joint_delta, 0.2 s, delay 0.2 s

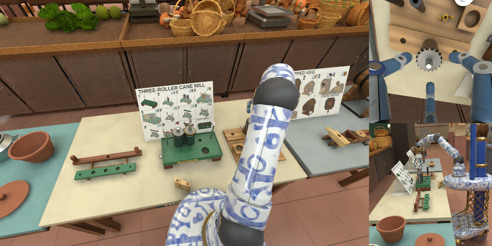R joints 21 39 -14 74 8 68 -113, 538 -277 157, -1 -1 -100, 22 98 -1, 73, tips 0 -44 146, 38 22 147, -39 22 147. Torso joints 459. Base. Head -5 48. Camera 19 144 722, 67 -6 -74, -9 -100 0

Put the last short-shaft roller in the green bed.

R501522505510503466502490t500505500i495497500m504498500 B500500500
